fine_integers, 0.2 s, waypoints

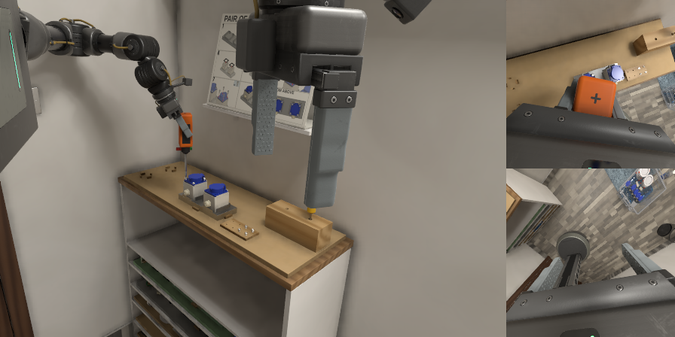R 442 -395 467, 0 0 -100, 0 -100 0, 110. L 489 473 263, 50 -3 -87, -5 -100 0, 42. Base. Camera 316 -661 570, 32 88 -35, 95 -32 5
44206,-39509,46697,31413,2,-22,11000,48910,47287,26303,30214,-756,8042,4196,0,0,0

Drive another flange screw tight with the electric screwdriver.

44130,-39550,46700,31416,1,-11,11000,48842,47238,26087,30218,-757,8055,3178,-3,1,3
